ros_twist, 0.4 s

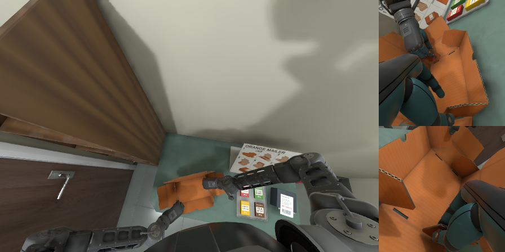R 144 -123 859, 17 -5 -98, 4 100 -5, 0, tips 16 38 123, 17 49 125, 7 45 63, -11 43 55. L 52 97 913, 16 -1 -99, -31 95 -6, 18, tips 15 -24 124, 15 -69 126, 6 -44 75, -10 -40 66. Base. Head -12 69. Camera 215 -12 1810, 35 -8 -93, -21 -98 0

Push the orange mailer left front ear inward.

right_twist: {linear: {x: 0.000, y: 0.000, z: 0.000}, angular: {x: 0.00, y: 0.00, z: 0.00}}
right_gripper: {position: 0.000}
right_thumb: {thumb_x: 0.000, thumb_y: 0.000, thumb_z: 0.000}
right_index: {index_x: 0.000, index_y: 0.000, index_z: 0.000}
right_middle: {middle_x: 0.000, middle_y: 0.000, middle_z: 0.000}
right_ring: {ring_x: 0.000, ring_y: 0.000, ring_z: 0.000}
left_twist: {linear: {x: 0.017, y: -0.005, z: -0.057}, angular: {x: 0.00, y: 0.00, z: 0.00}}
left_gripper: {position: 0.017}
left_thumb: {thumb_x: 0.000, thumb_y: 0.000, thumb_z: 0.000}
left_index: {index_x: 0.000, index_y: 0.000, index_z: 0.000}
left_middle: {middle_x: 0.000, middle_y: 0.000, middle_z: 0.000}
left_ring: {ring_x: 0.000, ring_y: 0.000, ring_z: 0.000}
cmd_vel: {linear: {x: 0.000, y: 0.000}, angular: {z: 0.000}}
head: {pan: 0.00, tilt: 0.00}
